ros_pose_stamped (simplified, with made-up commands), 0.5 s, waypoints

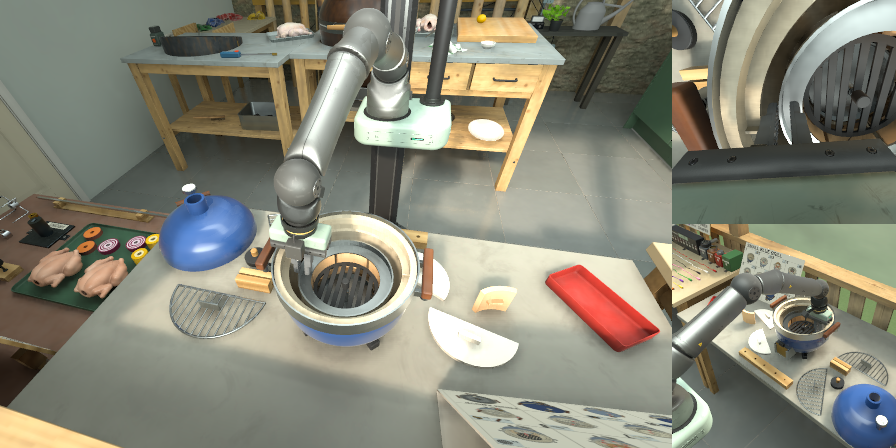R 725 -89 131, 0 -8 -100, -1 100 -8, 13. Base. Camera 1109 106 644, -70 -21 -68, -25 97 -4
pose: {position: {x: 0.7247, y: -0.0885, z: 0.1312}, orientation: {x: 0.003, y: -0.999, z: 0.042, w: 0.000}}
gripper: {position: 0.0131}
base: {forward: 0.0000, left: 0.0000, turn_left: 0.000}

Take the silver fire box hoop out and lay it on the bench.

pose: {position: {x: 0.7250, y: -0.0910, z: 0.1290}, orientation: {x: 0.002, y: -0.999, z: 0.033, w: -0.001}}
gripper: {position: 0.0004}
